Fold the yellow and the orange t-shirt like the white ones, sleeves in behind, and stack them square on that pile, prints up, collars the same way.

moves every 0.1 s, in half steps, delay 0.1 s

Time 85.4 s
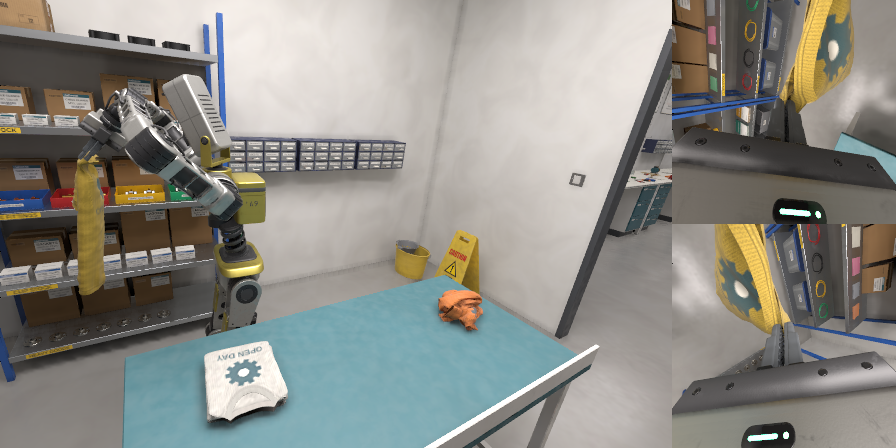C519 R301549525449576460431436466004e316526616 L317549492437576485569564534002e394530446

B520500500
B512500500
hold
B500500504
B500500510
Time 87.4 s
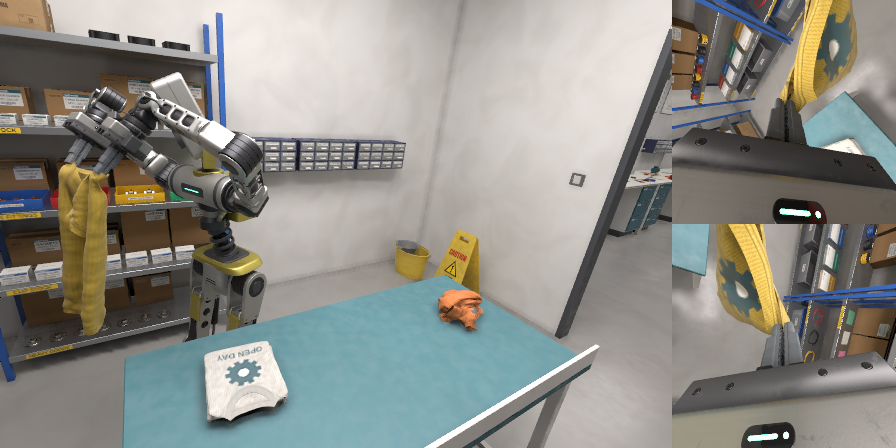C519 R327549470480576438462436434004e289526557 L359549452456576452538564566002e444530453

B500500582
B500500583
B500500584
B500500583
B500500581
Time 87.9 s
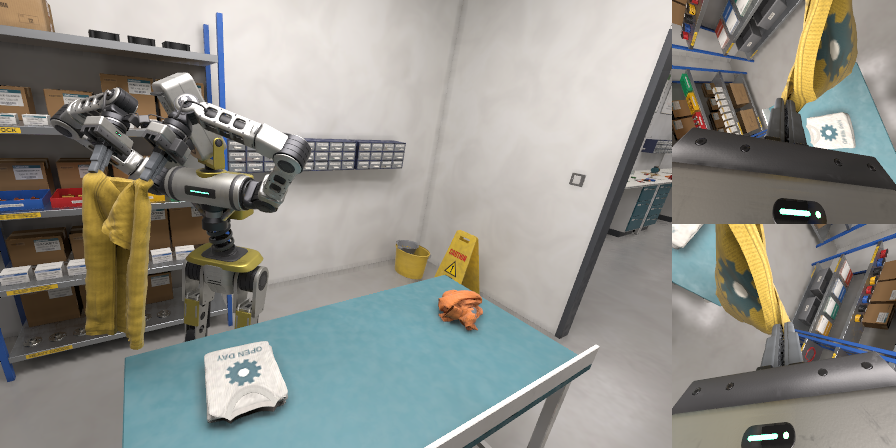C519 R356549453500576435484436425004e293526523 L392549445473576441516564575002e473530472

B500500579
B500500577
B500500575
B500500572
B500500567
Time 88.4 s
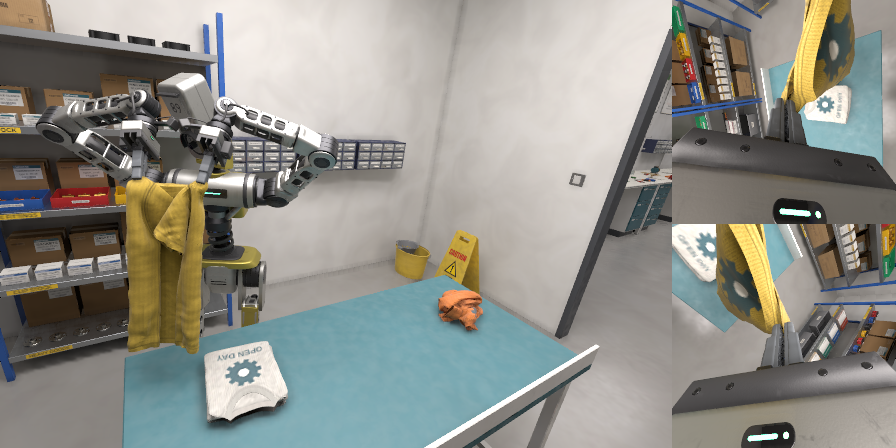C519 R390549445521576438509436424004e310526489 L427549449493576435491564576002e496530504

B500500563
B500500558
B500500553
B500500547
B500500542
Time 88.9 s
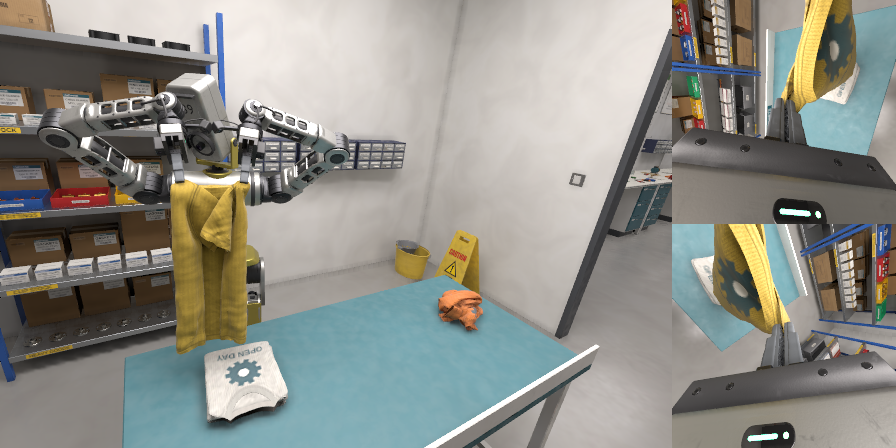C519 R413549446533576444525436428004e325526472 L448549458507576435475564572002e504530527

L497500500 B500500536
B500500529
R497500500 B500500522
B500500515
L499498499 B500500509
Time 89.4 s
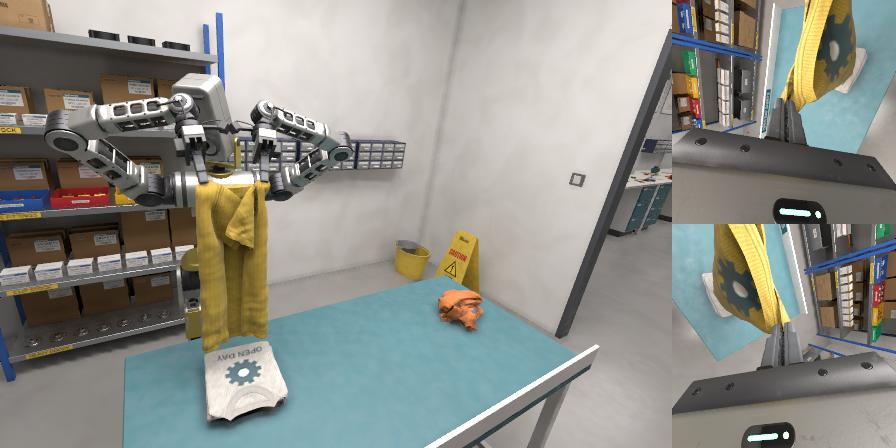C519 R424549449539576448533436431004e334526465 L457549464514576436467564569002e505530538

B502500503
B513500500
B528500500
B543500500
B551500500
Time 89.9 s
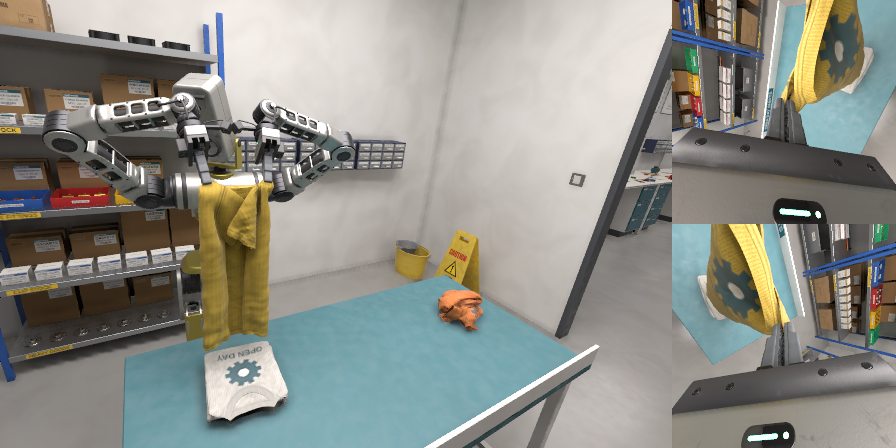C519 R428549439540576448533436431004e338526454 L462548455514576436467564569002e510530528

B553500500
B548500500
B538500500
B522500500
R497496506
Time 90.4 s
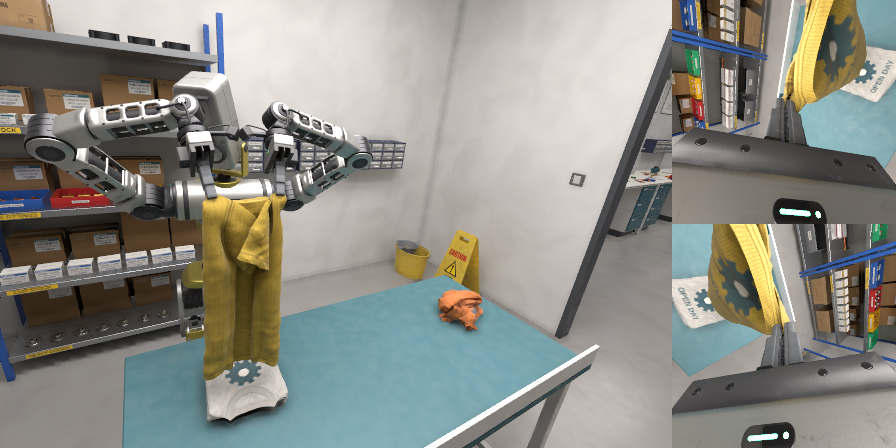C519 R439549417539576449533436431004e348526433 L472549432514576437467564569002e519530507

hold
hold
hold
hold
hold
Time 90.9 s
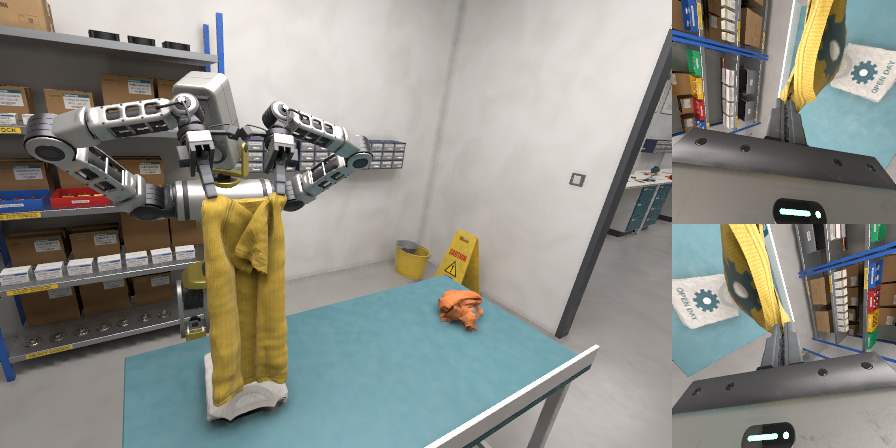C519 R438549418539576448533436431004e348526434 L471549433514576437467564569002e519530508

hold
hold
hold
hold
hold
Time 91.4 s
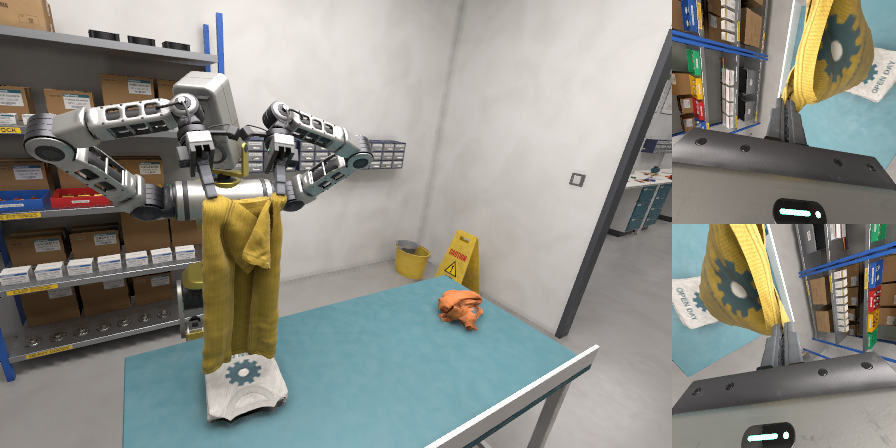C519 R438549418539576448533436431004e348526434 L471549433514576436467564569002e519530508

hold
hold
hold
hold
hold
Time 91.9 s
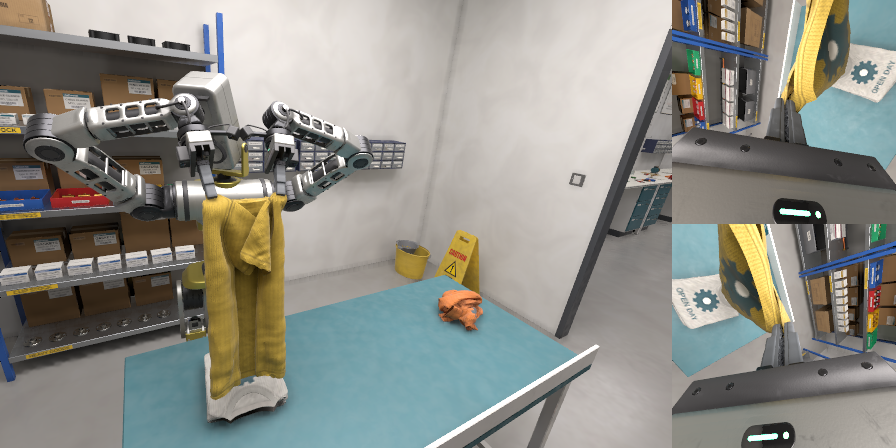C519 R438549418539576448533436431004e348526434 L471549434514576436467564569002e519530508

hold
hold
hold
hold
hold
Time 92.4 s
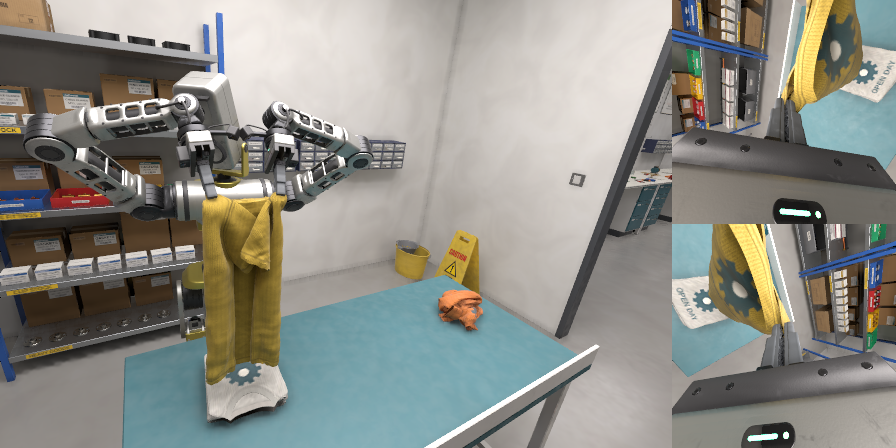C519 R438549418539576448533436431004e348526434 L471549434514576436467564569002e519530508

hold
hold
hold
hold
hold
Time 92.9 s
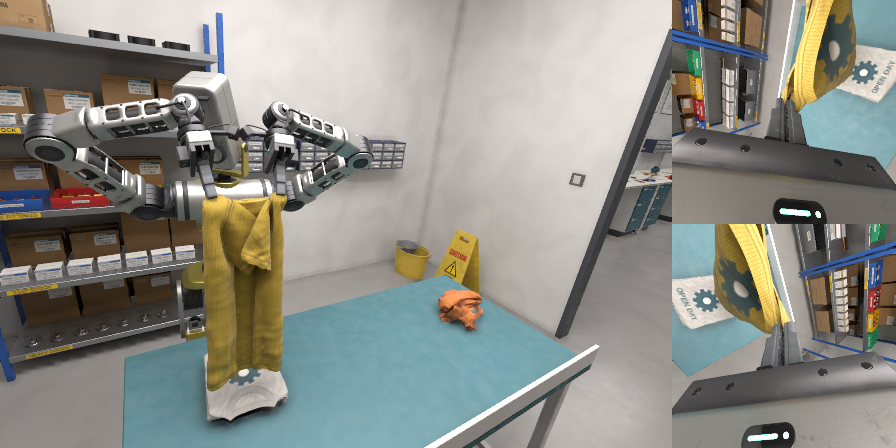C519 R438549418539576448533436431004e348526434 L471549434514576436467564569002e519530508

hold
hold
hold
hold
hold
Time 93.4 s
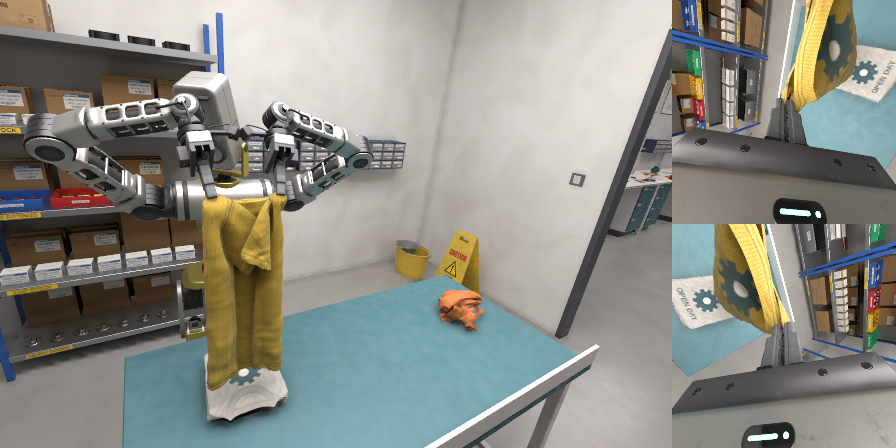C519 R438549418539576448533436431004e348526434 L471549434514576436467564569002e519530508

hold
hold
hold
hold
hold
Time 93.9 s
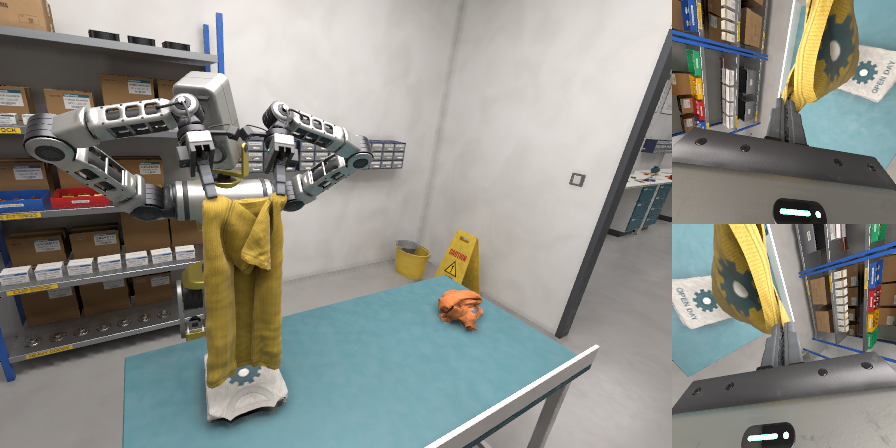C519 R438549418539576448533436431004e348526434 L471549434514576436467564569002e519530508

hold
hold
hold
R506502486 L506502486
R513504471 L512504472
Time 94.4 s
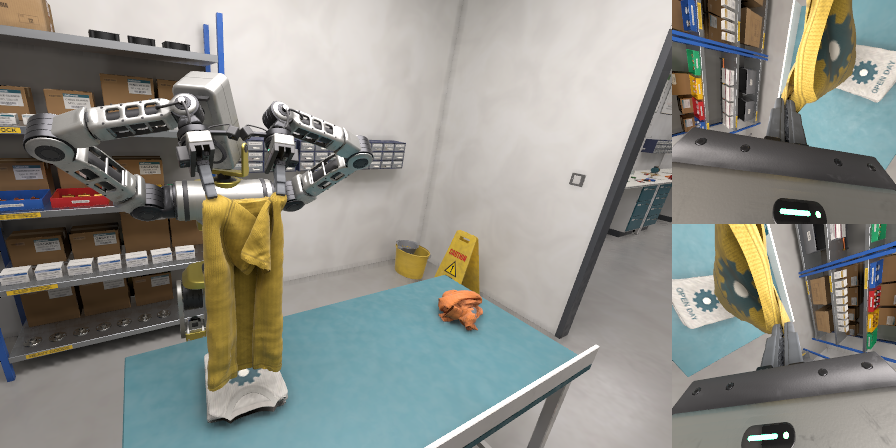C519 R438549418539576448533436431004e348526434 L471549433514576436467564569002e519530508

R515508464 L516506465
R515506464 L516506465500498500500
R515504466500498500500 L516506468
R515504466 L513504468
R515506466 L513506468
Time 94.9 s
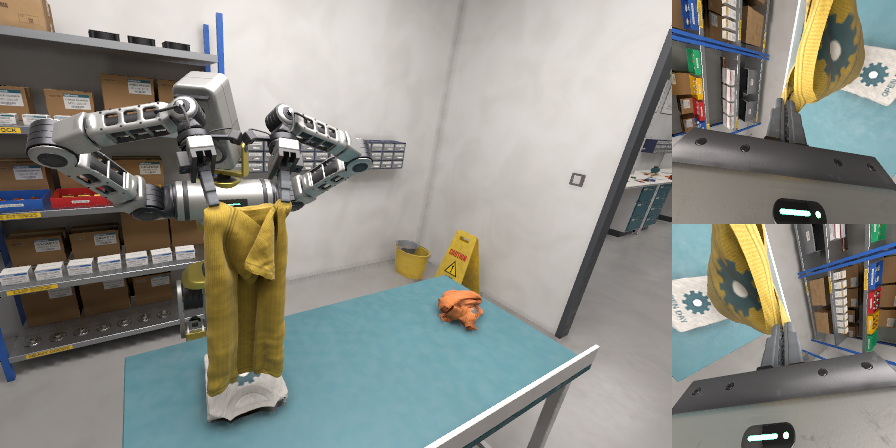C519 R442550409540576449534436431004e351528431 L476550424515576437466564569002e519532504

R515506466 L515506466
R515504466e511502495 L516504468
R515506469e510502496 L515506469
R509510480 L509510480
R503516492 L503516492
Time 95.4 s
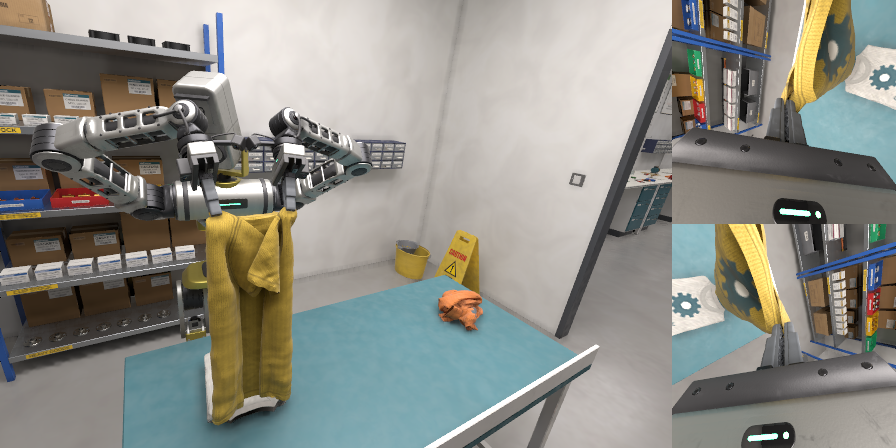C519 R446552400540576449534436431004e355530429 L479552415515576437466564569002e518534500

R501518499 L501518499
R501518499 L500518500
R500518497 L501518499500498500500e503500503
R499520499500498500500 L501520499
R497522503 L497522503
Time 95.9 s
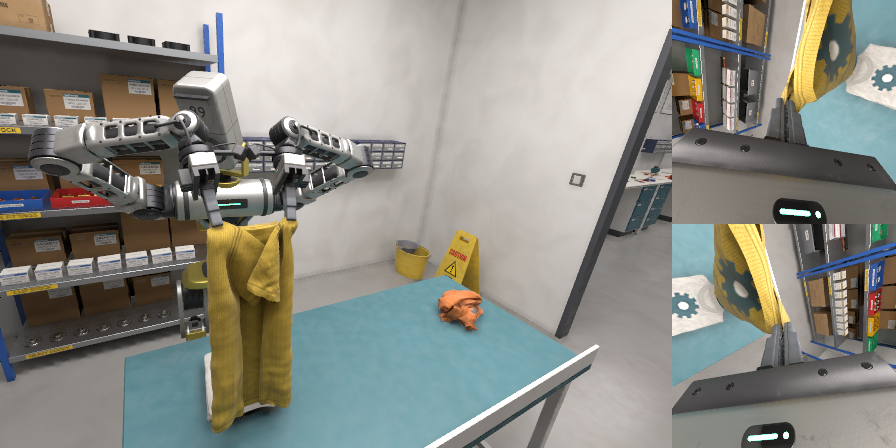C519 R447558399540576449534436431004e354532427 L480558415515576437466564569002e519536499

R496524507501500501500 L496524507501500501500
R496526510 L497526508
R497526511501500501500 L497526511503500503500
R493524518504500502500 L493524518504500502500
R488524522506500503500 L488524525504500502500
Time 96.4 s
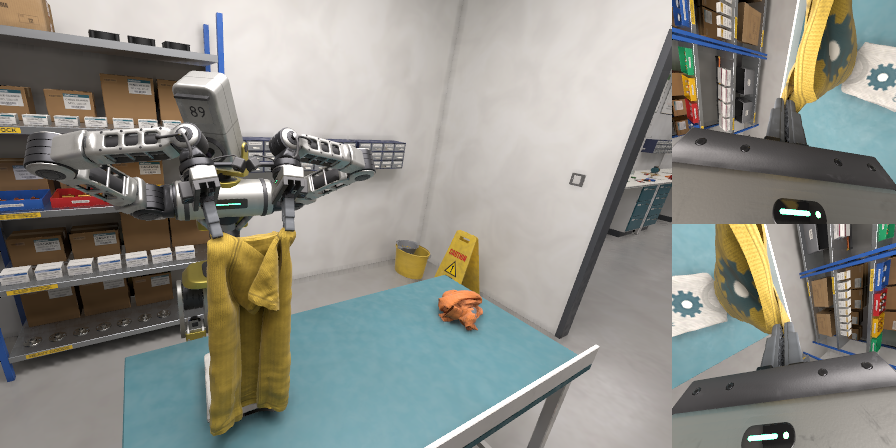C519 R445565402539577450534438430004e353534426 L478565417514577438465562570002e522538500

R487524527506500503500 L487524527506500503500
R487524529506500503500e490500504 L488524528507500504500
R487524529506500503500e489498505 L488524528507500502500
R487524527507500504500 L485524528507500502500
R485528528507500504500 L485526528507500504500
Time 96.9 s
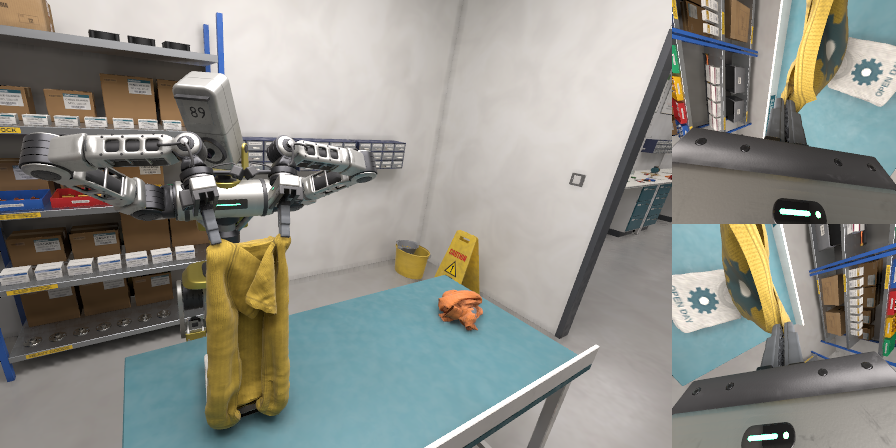C519 R442571409538580454536442427004e350535426 L475571424513581442464558573002e523540501

R485532531507500504500 L485532531507500504500e505502509
R485534534508498503500 L485534534508500503500
R484534532508498503500 L485534534508500503500
R485534531508500503500 L485534531508500503500
R485534531508500506500 L485534531508500503500
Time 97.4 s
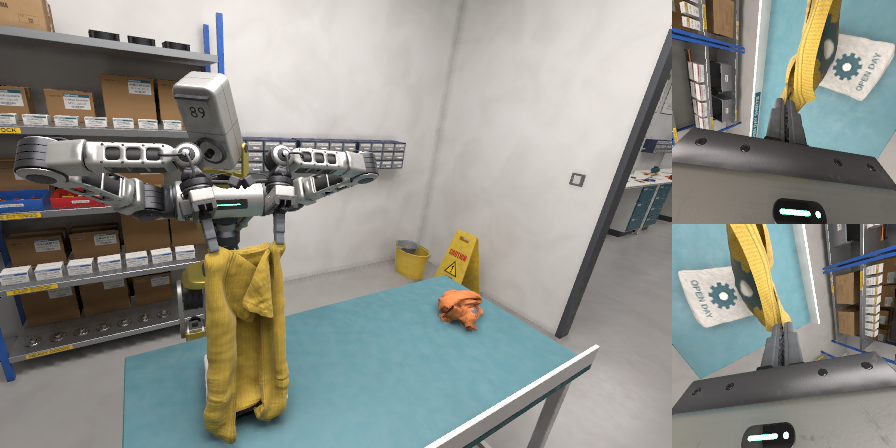C519 R438580418535585461538449423004e348537425 L471580434510585448462551577002e525541503

R485534534508500506500 L487534532508500506500
R485534534507500504500e496498501 L485534534508500506500
R485534531508500503500 L484534532508500503500
R485532531508500503500 L484534532508500503500
R484534532508500503500 L485534531508500503500
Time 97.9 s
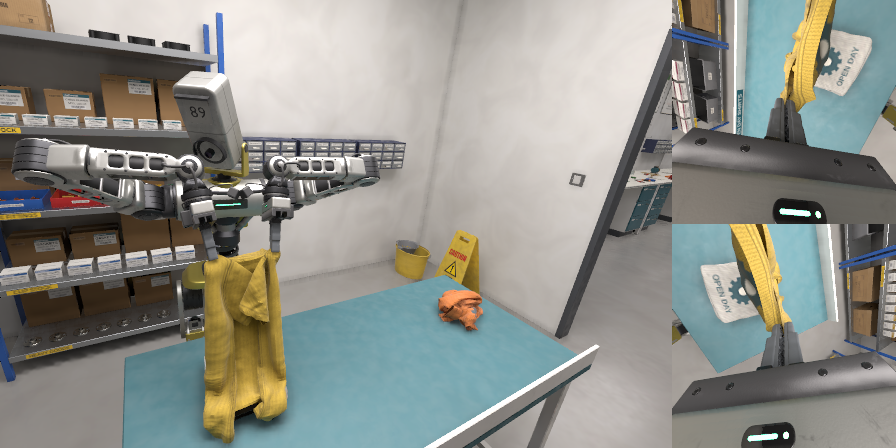C519 R433590427532589467539456419004e347538425 L466590443506589455460544581002e526543502

R485534534507500504500 L487534532508500503500
R484534532508500506500 L485534534508500503500
R485534531510500504500 L484534532507500504500e501502499
R485534531508500503500 L485532531508500506500
R485534534507498504500 L485532531510500504500
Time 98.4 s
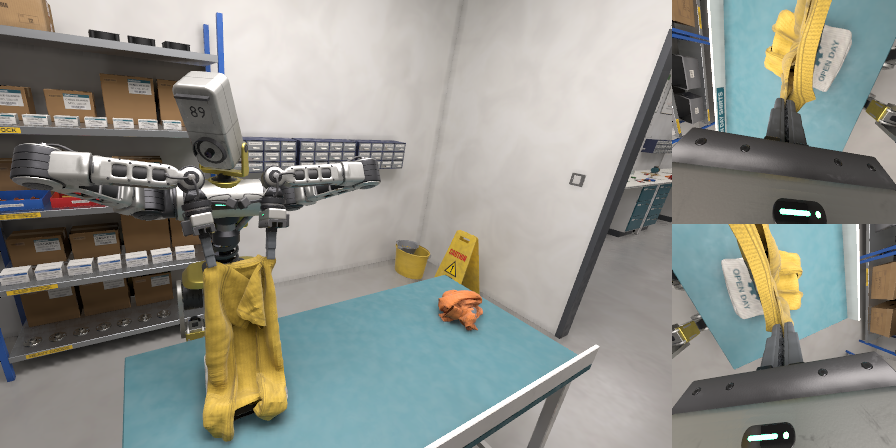C519 R430598435529592473541463416004e347540424 L463598451504592461459537583002e526545502

R485534531510498504500 L485534531510500504500
R487532527511500506500 L487534529510500504500
R487532527511500506500 L485532528510500504500
R487532529510500504500 L487532527510500504500
R487532529510500504500 L488532528511500506500
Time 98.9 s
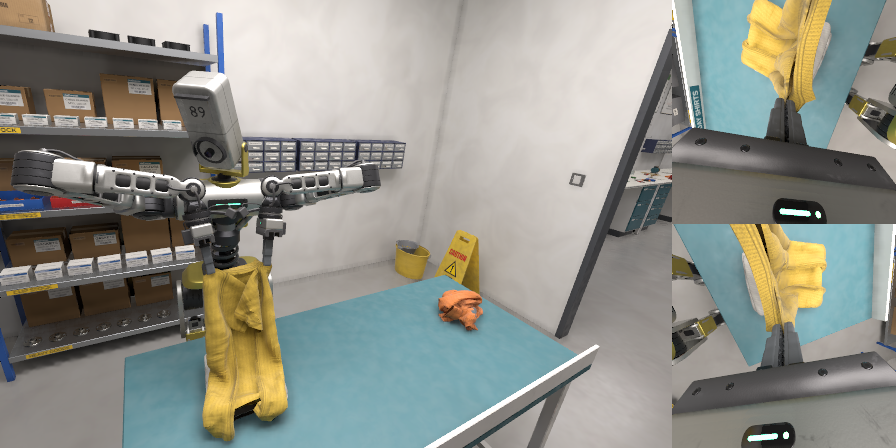C519 R425608444524595483543473413004e348543422 L458608459499595470458527586002e527548499

R487532529511500506500e507506496 L487532529511500506500
R488532528511500506500 L487532529511500506500
R488530525510500504500 L488530525510500504500
R491520517 L493518515
L497506506
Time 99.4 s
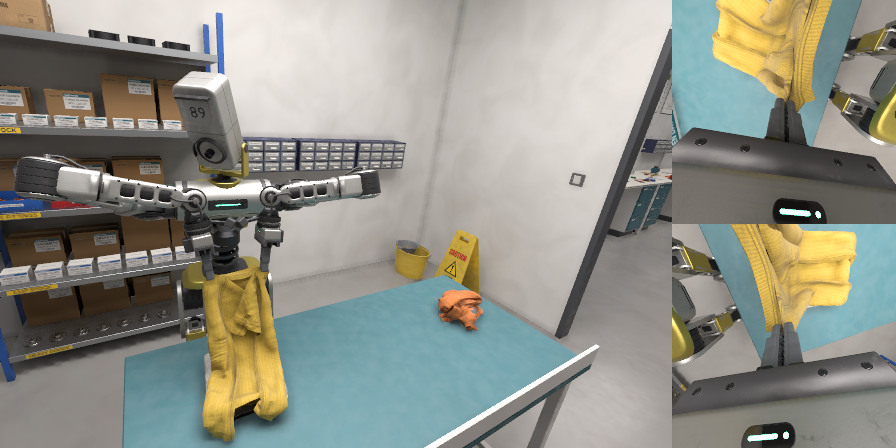C519 R422616450520597491543482412004e351546420 L455616466495598478457518588002e527552497

hold
hold
hold
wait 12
R500500500501500501500 L499500501501500501500
R497498506506498503500 L496500507506498503500
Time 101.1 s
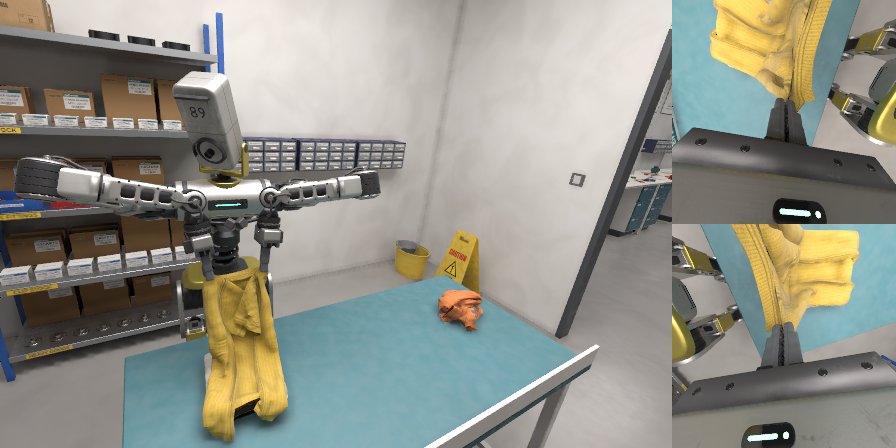C519 R422616451520598491543483412004e351546420 L455616466495598479457517588002e527552497

R494498511510496504500 L493498513510498504500e497494500
R493498513513496505500 L491498517511496506500
R491498514511496506500 L490498518511496506500
R491500514511496506500 L490498518511496506500
R493500513511496506500 L490498518511496506500
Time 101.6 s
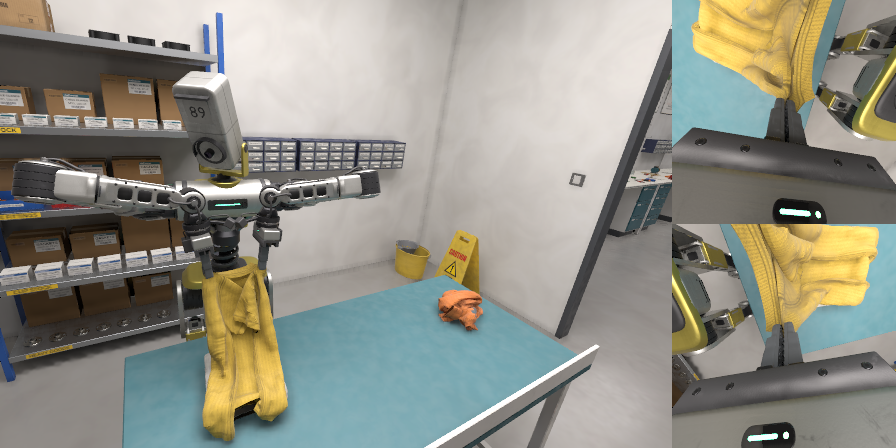C519 R420616454516599500547492412004e350547420 L453616470491599487453508588002e527552497

R493498513511496506500 L490500518511496506500
R491498514511496506500 L490500518511496506500
R491498514511498506500 L490498518511496506500
R493498513511496506500 L490498518511498506500
R493498513511496506500 L490498518511498506500
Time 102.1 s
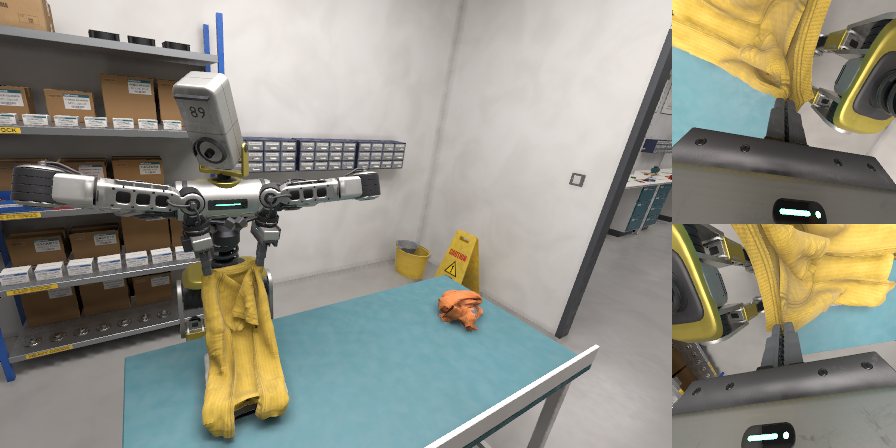C519 R418615457511599511550504413004e349549419 L450615475486599497450496586002e527553496

R493498513508496506500 L491498517510496504500
R496500507506498503500 L494498508506498503500
L497500503
R500500500
hold
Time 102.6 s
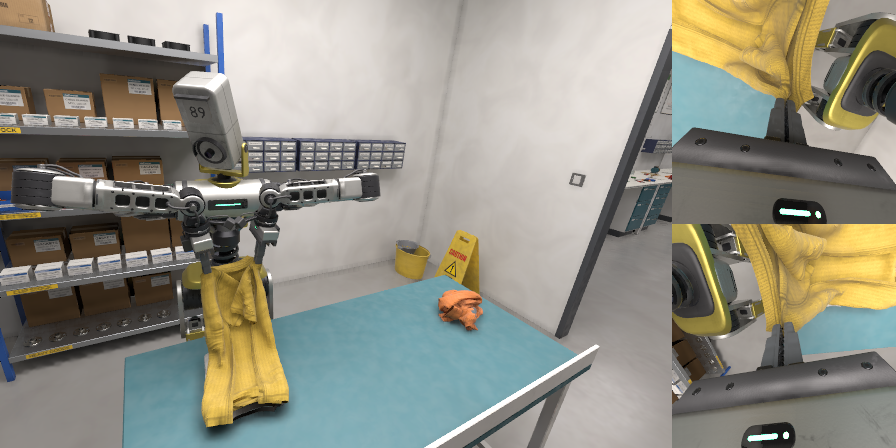C519 R417615459507598517551511415004e349550418 L449615478483599502449490585002e527554496

hold
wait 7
R496500507501500501500 L497500506504498502500
R491502514504500504500 L493502513506498503500
R490502515506500503500 L491502517506500503500
R491502514506500503500e499496501 L491502517506500503500
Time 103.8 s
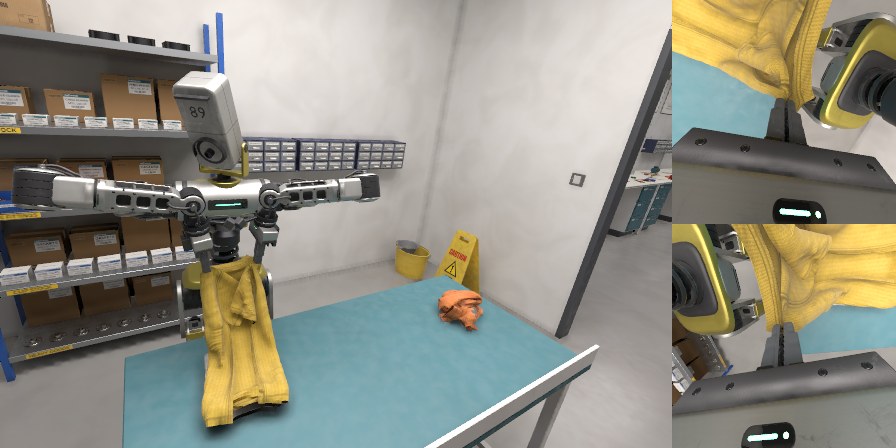C519 R416615461506598519551513415004e349550418 L448615479482598504449487585002e527554496

R491502514506500503500 L490502515506500503500
R493502513506500503500 L493502513506502503500
R499504501504502502500 L501504499
R506508489501504501500 L509506483501502501500
R512510478 L515510472500504500500
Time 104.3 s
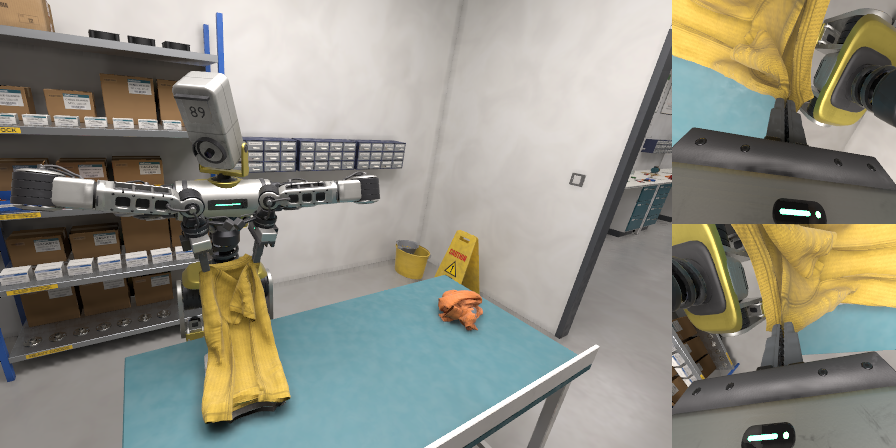C519 R415616463504597523549518415004e349551418 L447616481480598509450482585002e527556495

R515510472500502500500 L516510468500504500500
R516510468500504500500 L516510465500504500500e501504501
R515510466500504500500 L519510465500504500500e503506503
R515510469500504500500 L519510465
R516510471 L518510466500502500500
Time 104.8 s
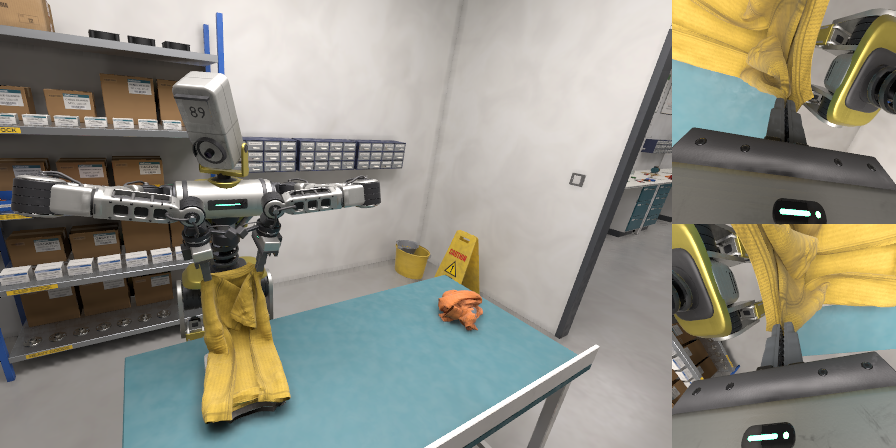C519 R419619454505597523547518413004e350554417 L452619471480598510453482586002e528559495

R515510469499504501500 L516510465500504500500
R515510469 L516510465
R516514468500502500500 L518516466500502500500
R516520468503502500500e506512494 L518520466500502500500
R513522468e510510496 L516520468501502501500
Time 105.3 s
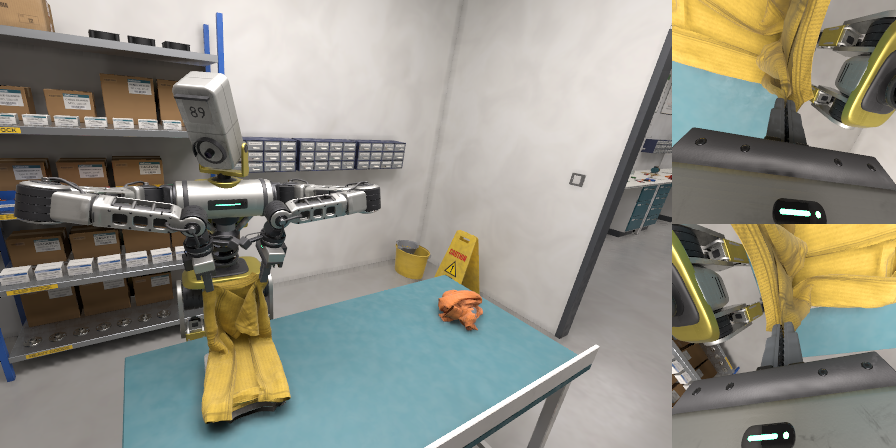C519 R423622447505597523545518412004e351556416 L456623463480597510455482588002e529562494

R513522468501500501500e509512495 L515520466
R515520469501500501500e511514495 L515522466503500500500
R515520466503502500500e513512496 L516522468504502502500
R515522466503502500500e511516495 L516520468
R515522469e514516495 L516522468501500501500
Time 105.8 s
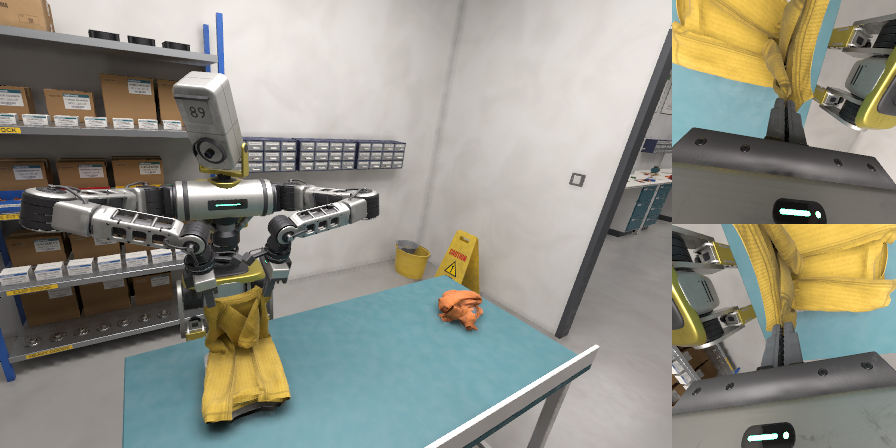C519 R427628437504597525543521412004e354560415 L460628454479597513457479588002e528567492

R515520469501500501500 L516522468501500501500
R515522466503502503500 L515522466
R513526468504502502500 L515524466504500502500
R512530469504500502500 L516528468506500503500
R515532469506500503500 L516532471506500503500
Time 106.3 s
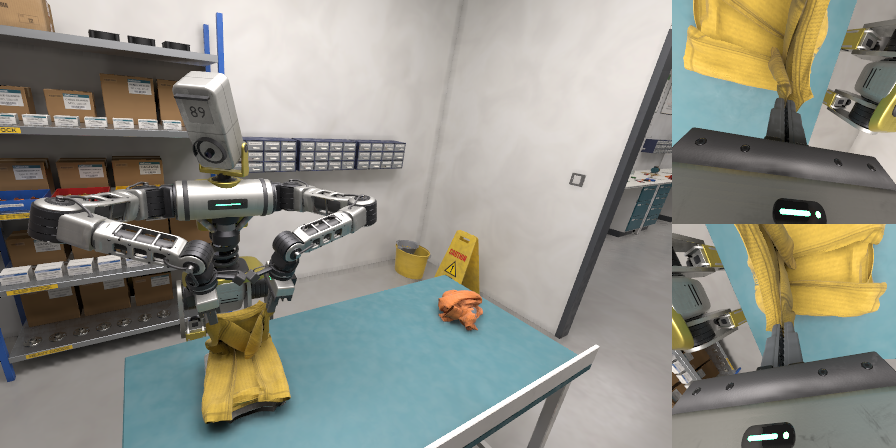C519 R431636428503596528543525413004e360566413 L465636444477596516457475587002e525572488

R515532469506500503500 L516532471504500502500
R515530469506500503500 L515532469506500503500
R513530471506500503500 L513532471506500503500e483514480
R513532471506500503500 L515532469506500503500
R515532469506500503500 L515530469504500502500
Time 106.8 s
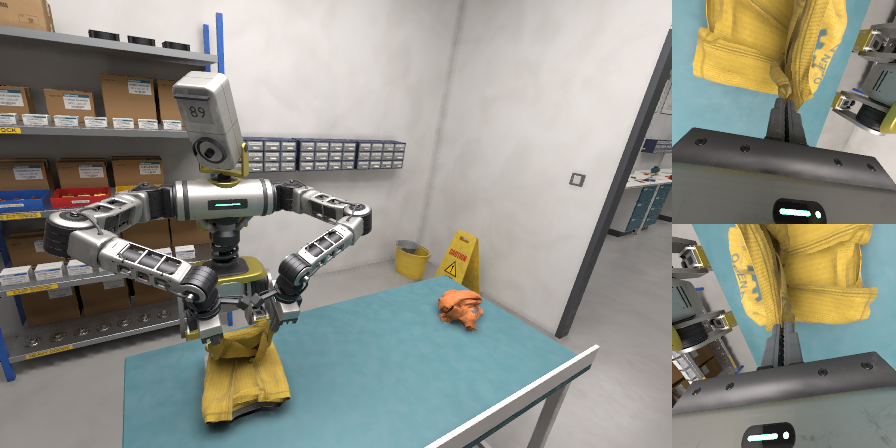C519 R435645419500594534542531415004e367573412 L469645435475594522458469585002e521577483

R513532468504500502500e531518501 L513530471506500503500
R513530471504500502500 L516530471506500503500
R512530475504500502500 L513532473504500502500
R510530476503500503500 L509532478504500502500
R509532478503500503500 L510530479504500502500
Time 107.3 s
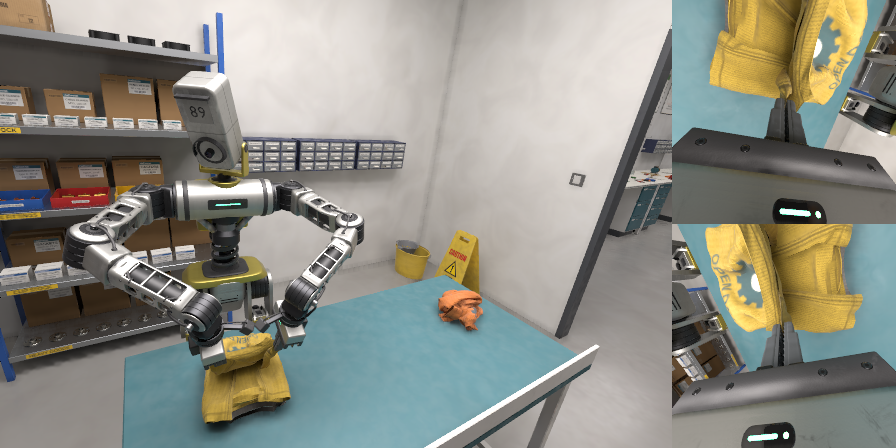C519 R439652412498592538541535416004e374578413 L473652428473593526459464584002e517582478

R509532480504500502500 L512530480504500502500
R509530480504500502500 L510530479
R509530480504500502500 L509532480503500500500
R510530479503500503500 L509532480504500502500
R509530480503500503500 L509528480504500502500
